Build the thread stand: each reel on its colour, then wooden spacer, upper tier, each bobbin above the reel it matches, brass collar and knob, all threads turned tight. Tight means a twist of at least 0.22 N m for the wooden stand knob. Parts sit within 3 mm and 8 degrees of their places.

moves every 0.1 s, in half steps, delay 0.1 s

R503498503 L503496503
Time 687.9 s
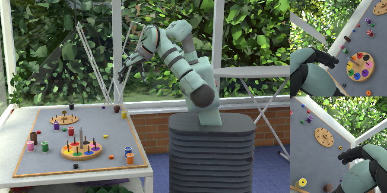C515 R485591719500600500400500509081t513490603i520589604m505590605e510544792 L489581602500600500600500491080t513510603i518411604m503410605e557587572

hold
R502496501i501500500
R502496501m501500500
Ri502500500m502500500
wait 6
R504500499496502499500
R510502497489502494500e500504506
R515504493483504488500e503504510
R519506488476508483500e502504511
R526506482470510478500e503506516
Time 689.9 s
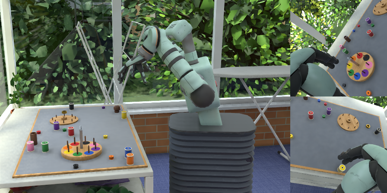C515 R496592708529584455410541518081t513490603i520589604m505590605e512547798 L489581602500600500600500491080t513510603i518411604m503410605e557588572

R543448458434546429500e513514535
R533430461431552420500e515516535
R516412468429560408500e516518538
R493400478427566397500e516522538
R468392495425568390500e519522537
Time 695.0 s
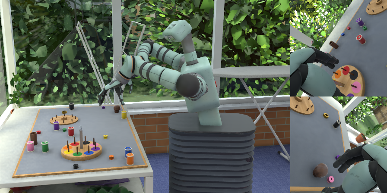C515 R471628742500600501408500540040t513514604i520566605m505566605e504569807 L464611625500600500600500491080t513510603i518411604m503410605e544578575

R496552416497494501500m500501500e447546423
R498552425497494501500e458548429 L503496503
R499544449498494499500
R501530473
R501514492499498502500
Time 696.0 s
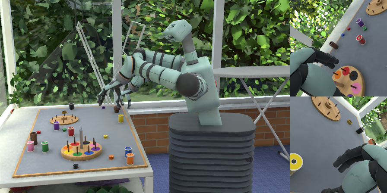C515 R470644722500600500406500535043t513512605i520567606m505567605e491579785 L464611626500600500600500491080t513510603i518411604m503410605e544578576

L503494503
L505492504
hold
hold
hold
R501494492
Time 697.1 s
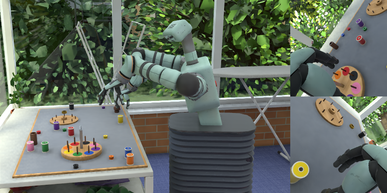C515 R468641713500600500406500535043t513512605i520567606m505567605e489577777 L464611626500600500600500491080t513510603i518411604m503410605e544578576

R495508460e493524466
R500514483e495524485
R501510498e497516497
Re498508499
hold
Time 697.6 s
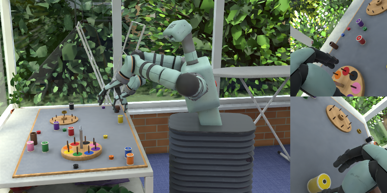C515 R466644703501600500406501534043t513512605i520567606m505567605e488581768 L464611626500600500600500491080t513510603i518411604m503410605e544578576

hold
R504506501
R504518499
R502526501501500503500
R501530503t500503500i500497500m500497500
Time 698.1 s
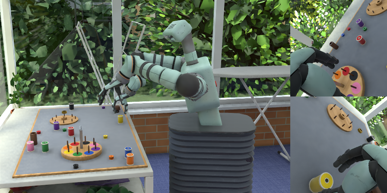C515 R466646703500600500406501534043t513512605i520567606m505567605e487582768 L464611626500600500600500491080t513510603i518411604m503410605e544578576

R504526501t500505500i500495500m500495500
R504518501t500505500i500495500
Rt500505500i500494500m500495500
Rt500504500i500494500m500495500
Rt500504500i500494500m500495500
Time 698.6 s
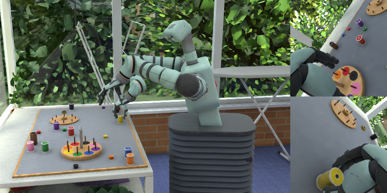C515 R466652703499600500406499534033t513517605i520562606m505562605e487586766 L464611626500600500600500491080t513510603i518411604m503410605e544578576

Rt500504500i500494500m500495500
Rt500505500i500494500m500495500
R502498501t500500499i500499500m500495500
R502496501t500502499i500497499m500499500
R501484503t501508498i499495498m500498499
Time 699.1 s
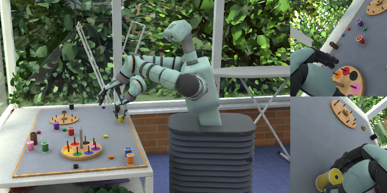C515 R466652703499600500406499534024t513519605i520556606m505556606e487586766 L464611626500600500600500491080t513510603i518411604m503410605e544578576

R501468503t501514497i499493498m500497498
R501444503t501517496i499493498m500495497e504472508
R501420503i499492498m500495498e507458511
R500408506t502514497
R497406509501500498500
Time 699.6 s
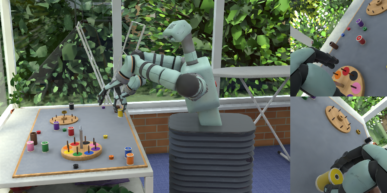C515 R466643703499600500406499534022t512521604i520555605m505555605e488579768 L464611626500600500600500491080t513510603i518411604m503410605e544578576

R491408512
R490414516
R491436514
R494462511e503496510
R498482506500498500500e499504504
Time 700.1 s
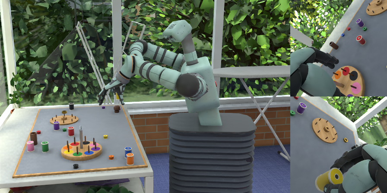C515 R464619706500600500406500534022t513521604i520555606m505555605e492564772 L464611626500600500600500491080t513510603i518411604m503410605e544578576

Re499502502
hold
hold
B500501501
B502509510
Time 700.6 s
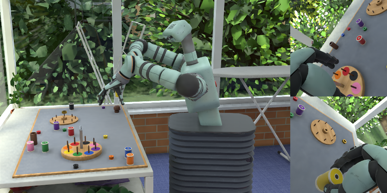C515 R463616707500600500406500533022t513521604i520555606m505555605e492564773 L464611626500600500600500491080t513510603i518411604m503410605e544578576

B506522526
L499502491500500500500 B509537541
B511547552
B511551557
B511549555
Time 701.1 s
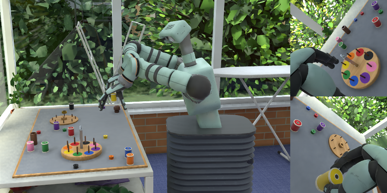C515 R459617679501600500402501522022t513521604i520555606m505555605e481565747 L469611598500600499600500502080t513510603i518411604m503410605e554578557

R507492509 B509541546
B506527532
B503512515
B504509511
B510518523
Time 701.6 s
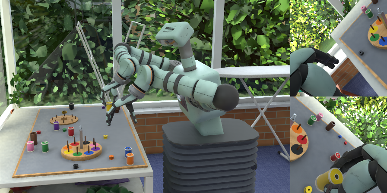C515 R459616640500600501400500507022t513521604i520555606m505555605e470564714 L481611562500600500599500517080t513510603i518411604m503410605e571578536

L501502492 B517531540
B522542552
B524547557
B523545556
B520537548
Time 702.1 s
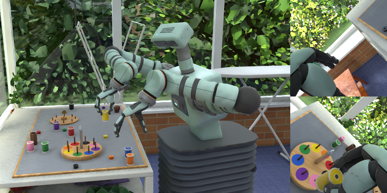C515 R459617603501600501400501492022t513521604i520555606m505555605e460565676 L493612529500600500595500532080t513510603i518411604m503410605e587578517

B514526534
B506512516
hold
hold
hold
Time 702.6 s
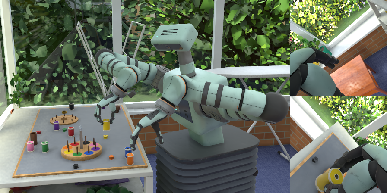C515 R464616578500600501402500481022t513521604i520555606m505555605e455564652 L506611509500600500591500542080t513510603i518411604m503410605e599578506

hold
hold
hold
hold
hold
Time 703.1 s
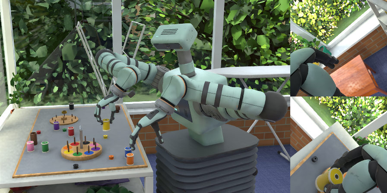C515 R464616579500600501402500481022t513521604i520555606m505555605e456564651 L505611509500600500591500542080t513510603i518411604m503410605e599578506

hold
R494500504500506500500
R480504508500512500500
R453512517500518500500
R428520529500526500500
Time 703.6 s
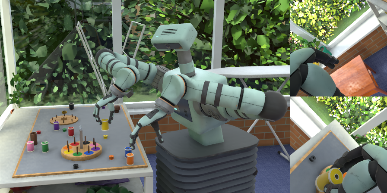C515 R461617580500600501401500486022t513521604i520555606m505555605e455564652 L505611510500600500591500542080t513510603i518411604m503410605e599578506

R413526534499528502500
R409528535499528502500
R409532533500528500500e478542524
R412534532499528502500
R418538532499526502500
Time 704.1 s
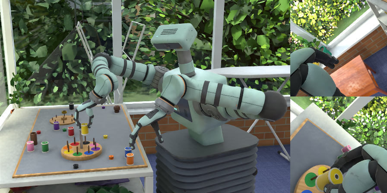C515 R438625588501600500401501512022t513521604i520555606m505555605e450571659 L505611510500600500591500542080t513510603i518411604m503410605e599578506

R426540528499526502500
R450536520499520502500
R474526512499514502500
R492512505
hold
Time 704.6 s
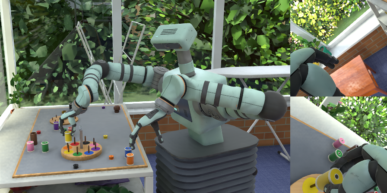C515 R421636594500600500405500532022t513521604i520555606m505555605e448579660 L505611510500600500591500542080t513510603i518411604m503410605e599578506

hold
R503502503
R501506504
R501508503
R501512503
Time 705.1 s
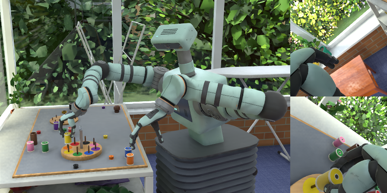C515 R421637594500600500406500533022t513521604i520555606m505555605e448580660 L505611510500600500591500542080t513510603i518411604m503410605e599578506

R503514503
R503514503
R501516503
R501518503
R501520503
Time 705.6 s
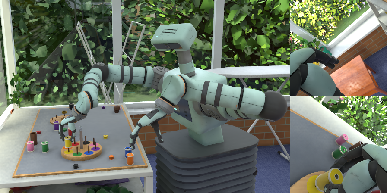C515 R421642594500600500406500533022t513521604i520555606m505555605e447583660 L505611510500600500591500542080t513510603i518411604m503410605e599578506

R501518503
R501514503
R501510503
hold
Rt503514496i498491497
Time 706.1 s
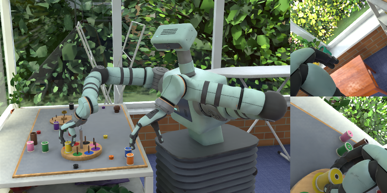C515 R421647594500600500406500533022t513521604i520555606m505555605e447586659 L505611510500600500591500542080t513510603i518411604m503410605e599578506

hold
hold
R501496503t501507499i500495499m500498499
Rt499500500i501500500m500501500
Rt499499500i500501500
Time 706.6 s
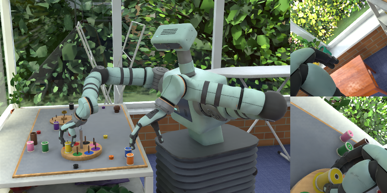C515 R421647594500600500406500533022t514521604i520556605m505555605e447586659 L505611510500600500591500542080t513510603i518411604m503410605e599578506

R501496503t499499500i500502500m500502500
Rt500498500i500502500m500502500
R501494503t500497500i500503500m500503500
R501480503t500494500i500508500m500507500
R501462504t500496500i500507500
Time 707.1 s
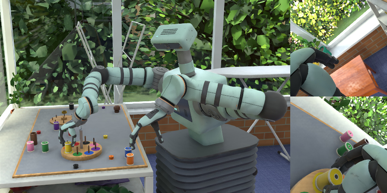C515 R421647594500600500406500533028t513518605i520559606m505558605e447586660 L505611510500600500591500542080t513510603i518411604m503410605e599578506

R499438515i500504500
R497418531
R492424559500498500500
R485444584500496500500t500498500i500502500m500502500
R480470601t500497500m500503500
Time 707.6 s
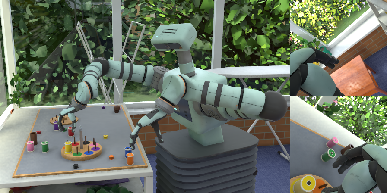C515 R420631601499600500405499532038t513514605i520565606m505564605e447575668 L505611510500600500591500542080t513510603i518411604m503410605e599578506

R480492608501498498500e497508601
R483508606501498498500
R481518606500498500500
R481526604500498500500
R483534600501496498500
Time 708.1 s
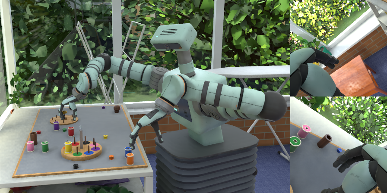C515 R414630629500600499404500529043t513511605i520567606m505567605e448576697 L505611510500600500591500542080t513510603i518411604m503410605e599578506

R482540596
R484544586500498500500
R491540560
R497530533
R500514513
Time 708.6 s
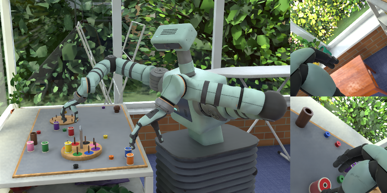C515 R410641653500600499404500527043t513511605i520567606m505567605e455582717 L505610510500600500591500542080t513510603i518411604m503410605e599578506

R501502504
R502498501
hold
R502498501500498500500
R502506501502498501500
